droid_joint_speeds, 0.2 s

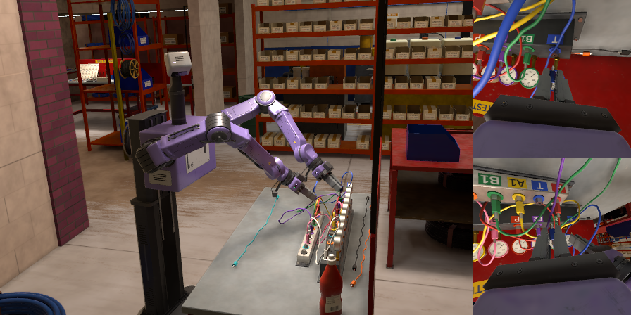R joints 118 -9 42 87 -124 -29 114, 587 133 122, 64 41 -65, -54 84 0, 13. L joints 122 40 30 99 -135 -27 101, 669 261 126, 76 -9 -64, 13 99 2, 13. Torso joints 677. Base. Camera 1113 -1666 859, -42 86 -29, 91 42 -5

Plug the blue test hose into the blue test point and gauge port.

[-0.25, 0.06, -0.01, -0.07, -0.27, -0.07, 0.11, 1.00, -0.06, 0.02, 0.03, -0.01, -0.06, -0.02, 0.03, 1.00, 0.000, 0.000, 0.000, 0.00]
